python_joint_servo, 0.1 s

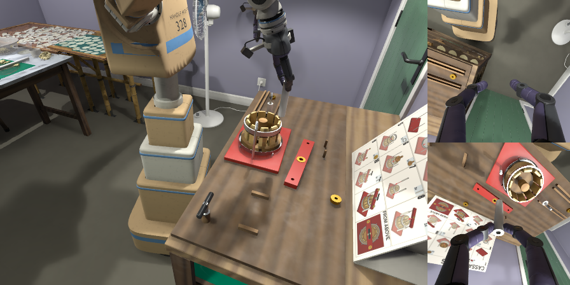R joints 128 51 -113 113 -72 8 48, 439 -314 1106, 34 9 -93, -26 97 0, 12, tips 0 -15 145, 0 14 146. L joints 127 46 -123 112 -75 21 72, 365 336 1050, -1 0 -100, -18 98 0, 40, tips 0 29 146, 0 -28 147. Torso joints 560. Base. Camera 334 -966 1394, -11 79 -61, 99 13 0
right.servo_j([2.230, 0.886, -1.974, 1.979, -1.259, 0.144, 0.831])
right.gripper.move(0.012)
right.move_thumb(0.000, -0.015, 0.145)
right.move_index(0.000, 0.014, 0.146)
left.servo_j([2.210, 0.798, -2.150, 1.949, -1.316, 0.360, 1.248])
left.gripper.move(0.040)
left.move_thumb(0.000, 0.029, 0.146)
left.move_index(0.000, -0.028, 0.147)
torso.move(0.560)
base.move(0.000, 0.000, 0.000)

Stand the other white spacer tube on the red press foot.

right.servo_j([2.374, 1.023, -2.028, 2.218, -1.294, 0.185, 0.924])
right.gripper.move(0.000)
right.move_thumb(0.000, 0.005, 0.136)
right.move_index(0.000, -0.015, 0.131)
left.servo_j([2.207, 0.797, -2.151, 1.949, -1.314, 0.356, 1.249])
torso.move(0.561)
